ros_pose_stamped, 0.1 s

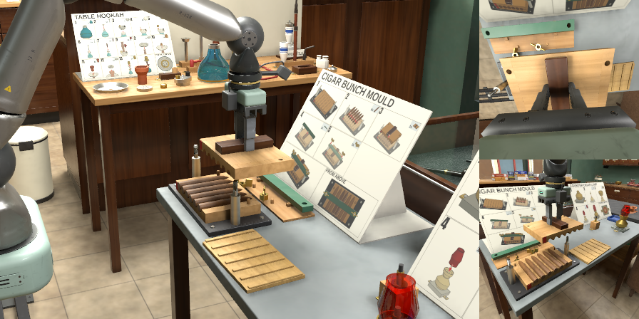R 554 -71 177, 0 0 -100, 1 -100 0, 36. Camera 42 -1221 612, 37 86 -35, 92 -40 0
pose: {position: {x: 0.5536, y: -0.0709, z: 0.1774}, orientation: {x: 1.000, y: 0.003, z: 0.001, w: 0.002}}
gripper: {position: 0.0356}

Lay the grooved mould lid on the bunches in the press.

pose: {position: {x: 0.5349, y: -0.0240, z: 0.1723}, orientation: {x: 1.000, y: 0.004, z: 0.001, w: 0.001}}
gripper: {position: 0.0262}
